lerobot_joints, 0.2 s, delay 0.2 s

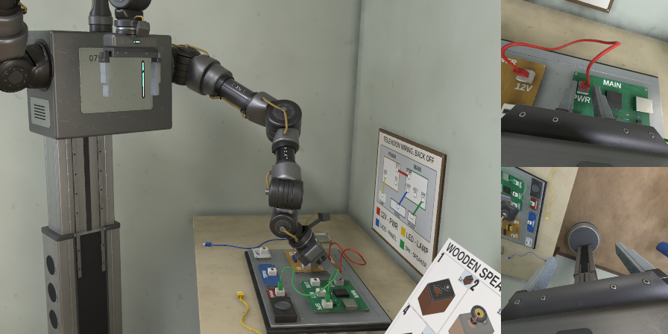R joints 151 14 -118 124 -46 42 -158, 374 -101 545, 0 0 -100, 0 -100 0, 110. L joints 69 19 -122 64 -61 -45 20, 606 369 60, 41 56 -72, 81 -59 0, 29. Torso joints 924. Base. Camera 1452 -747 640, -71 67 -21, 68 73 2
{"right_j1.pos": 150.7, "right_j2.pos": 14.1, "right_j3.pos": -118.3, "right_j4.pos": 124.2, "right_j5.pos": -46.0, "right_j6.pos": 42.4, "right_j7.pos": -157.8, "right_grip.pos": 100, "left_j1.pos": 69.2, "left_j2.pos": 18.7, "left_j3.pos": -121.6, "left_j4.pos": 64.1, "left_j5.pos": -61.2, "left_j6.pos": -44.8, "left_j7.pos": 20.0, "left_grip.pos": 26, "t1.pos": 924.5, "forward.pos": 0.0, "left.pos": 0.0, "turn_left.pos": 0.0}

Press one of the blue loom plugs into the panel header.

{"right_j1.pos": 150.7, "right_j2.pos": 14.2, "right_j3.pos": -118.2, "right_j4.pos": 124.3, "right_j5.pos": -46.0, "right_j6.pos": 42.4, "right_j7.pos": -157.8, "right_grip.pos": 100, "left_j1.pos": 69.6, "left_j2.pos": 18.8, "left_j3.pos": -121.1, "left_j4.pos": 65.2, "left_j5.pos": -62.7, "left_j6.pos": -45.3, "left_j7.pos": 21.0, "left_grip.pos": 27, "t1.pos": 924.5, "forward.pos": 0.0, "left.pos": 0.0, "turn_left.pos": 0.0}
